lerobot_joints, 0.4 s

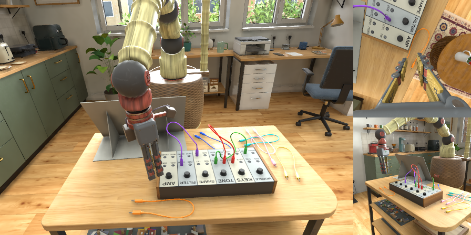R joints 8 44 21 59 5 60 56, 760 -78 166, -5 8 -100, 91 40 -1, 26. Torso joints 246. Base. Camera 1210 -8 576, -88 1 -48, 3 100 -4
{"j1.pos": 7.8, "j2.pos": 43.6, "j3.pos": 20.7, "j4.pos": 58.8, "j5.pos": 4.9, "j6.pos": 60.0, "j7.pos": 55.8, "grip.pos": 20, "t1.pos": 245.7, "forward.pos": 0.0, "left.pos": 0.0, "turn_left.pos": 0.0}

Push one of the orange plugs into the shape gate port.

{"j1.pos": 10.4, "j2.pos": 51.7, "j3.pos": 20.5, "j4.pos": 53.4, "j5.pos": 1.0, "j6.pos": 54.8, "j7.pos": 81.0, "grip.pos": 20, "t1.pos": 245.6, "forward.pos": 0.0, "left.pos": 0.1, "turn_left.pos": 0.0}
